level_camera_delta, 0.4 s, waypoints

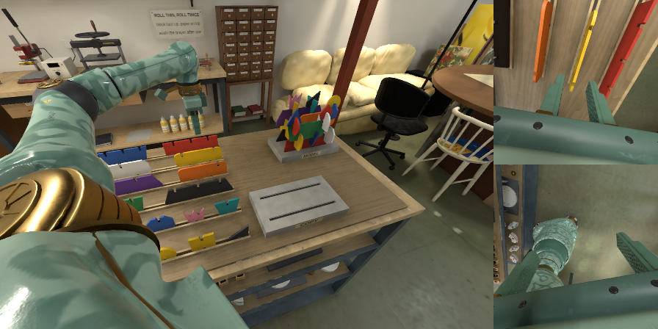R 412 226 -89, 0 100 0, 69 0 -72, 110. L -173 336 579, 0 100 -1, -35 1 94, 32. Base. Head 46 41. Camera 519, 0 66 76, 100 0 0

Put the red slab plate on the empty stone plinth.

R500500500 L444538570501505501494 B500500500
